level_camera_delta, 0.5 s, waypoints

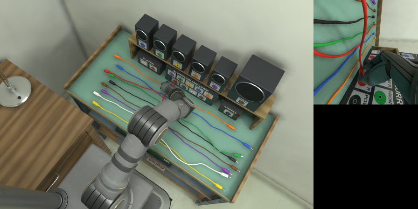R 70 1031 514, 32 73 60, -85 -5 52, 2, tips 13 29 104, 14 49 105, 6 38 53. Base. Camera 1062, 0 92 38, 100 0 0

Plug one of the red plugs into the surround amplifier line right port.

R497499496500500500498t499512496i501488495m500500500 B500500500
